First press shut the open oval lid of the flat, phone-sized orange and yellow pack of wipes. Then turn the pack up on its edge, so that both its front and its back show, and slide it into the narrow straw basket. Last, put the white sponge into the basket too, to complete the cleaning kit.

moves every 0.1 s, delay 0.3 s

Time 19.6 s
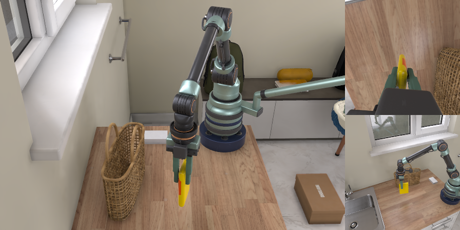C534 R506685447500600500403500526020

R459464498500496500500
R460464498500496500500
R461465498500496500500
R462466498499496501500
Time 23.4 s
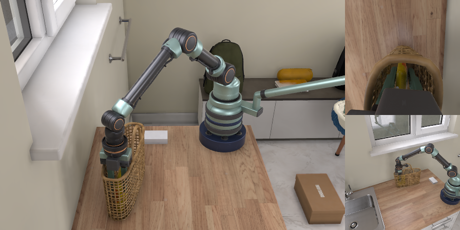C534 R463706458500600500401500517025

hold
hold
R500486500
R500471499
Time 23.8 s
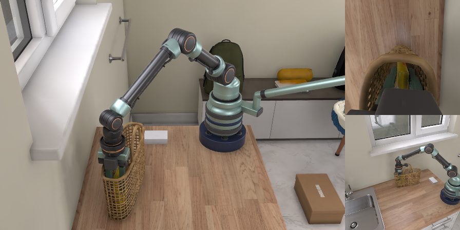C534 R461706459500600500401500517024

R499457498
R501449498
R505444499500502500500
R510445499500505500500
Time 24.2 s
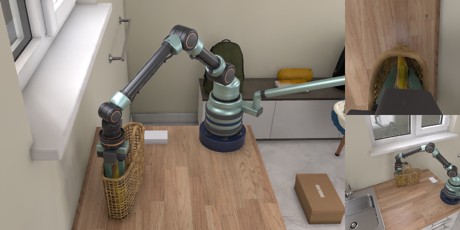C534 R461696458500600500401500517024

R519448501500509500500
R528452504501512499500
R533458513502516498500
R532464523504518497500
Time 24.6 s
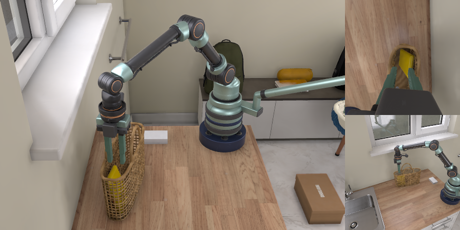C534 R464676458500600500402500521025

R524473537506518496500
R516483548508517494500
R511496555509517492500
R509509556510516492500
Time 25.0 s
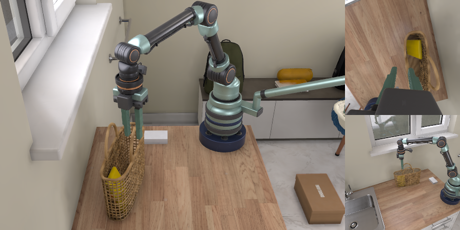C534 R477658467503600504411501546025

R510521554509516492500
R511529550508515492500
R511534546508515493500
R512536543507515493500
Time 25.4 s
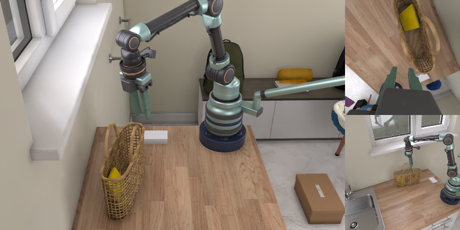C534 R481659487514598513423503563025

R512537541507516494500
R512537541507517494540
R512537540507518493540
R511536538506518493540
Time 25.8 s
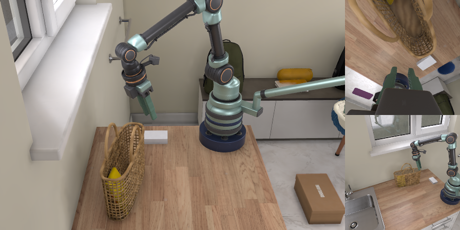C534 R486674508529594519441502581025

R509534536506518493517
R506534535505518493500
R501533534504517492500
R496533532504517491500
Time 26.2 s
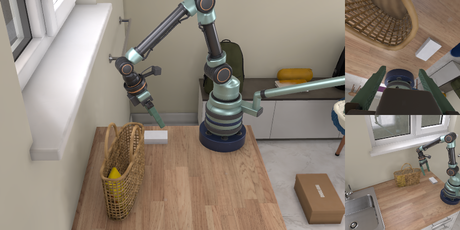C534 R490688523541589518461499592080

R489531530503515490500
R484530527501513489500
R483525522500509491500
R486519515500506493500
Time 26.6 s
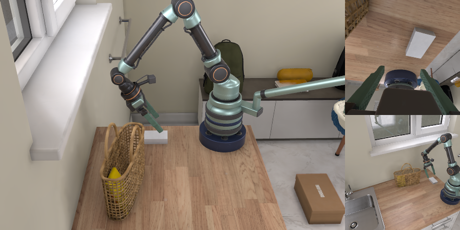C534 R489703540558581509488497599080

R491510507500503497500
hold
R499500499
hold
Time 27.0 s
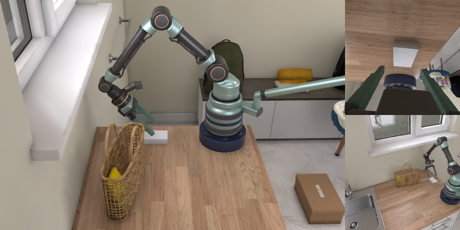C534 R484711547567574502498499600080

R500500500500500500500
R500500500
R500506500
R500517500
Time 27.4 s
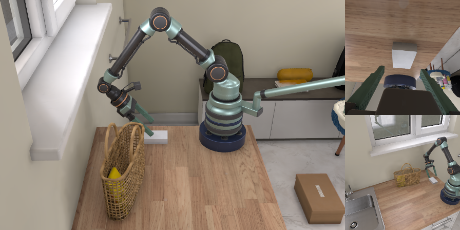C534 R484711547567574502498499600080

R500525500
R500527500
R500520500501501500500
R500510500
hold
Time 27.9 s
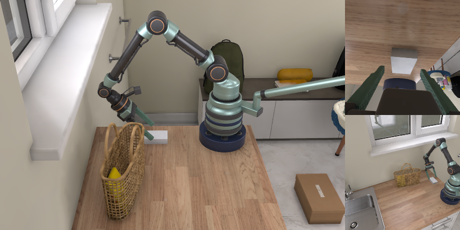C534 R484718547567574502498499600080

hold
R500499500500500500466
hold
hold
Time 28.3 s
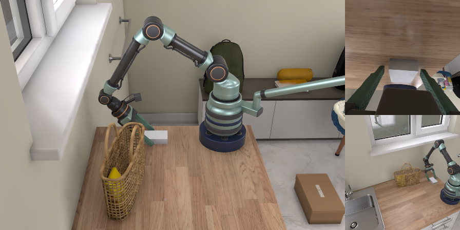C534 R484722547567574502499498600080

hold
hold
hold
R510501500499499500500
R529501501499498500497
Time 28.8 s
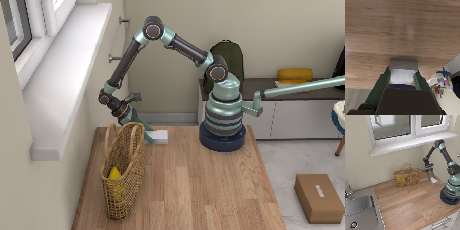C534 R484722547567574502499498600047

R539500501499498500509
R535500502499499500500
R523500501499499500515
R511500501
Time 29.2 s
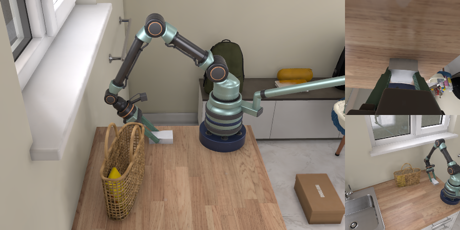C534 R491722547567574503498499600044

hold
hold
R499500500500500495500
R500499500501500488500
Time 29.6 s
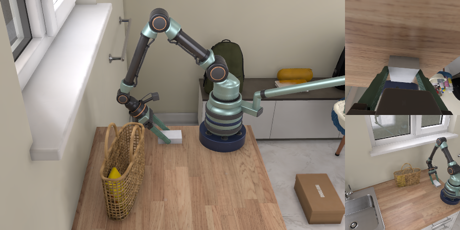C534 R500722547567574502496500600059

R500499500501500483500
R500499500501500481500
R501499500501500481500
R501499500501500481500
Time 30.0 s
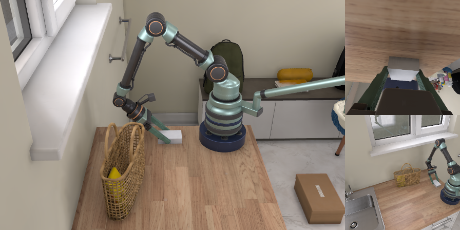C534 R499722547574567503497500600059

R501499500500500481500
R500498500500500481500
R500499500501500485500
R500500500501500492500
